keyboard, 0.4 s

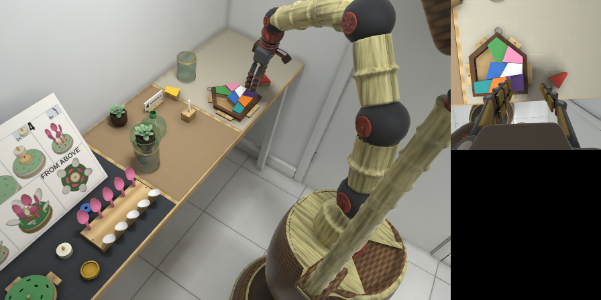R 209 861 1108, -7 99 14, 53 -9 85, 68. Camera 950, 8 76 65, 99 -10 0

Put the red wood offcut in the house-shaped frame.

> d28 r3 w59 k3 q24 l5
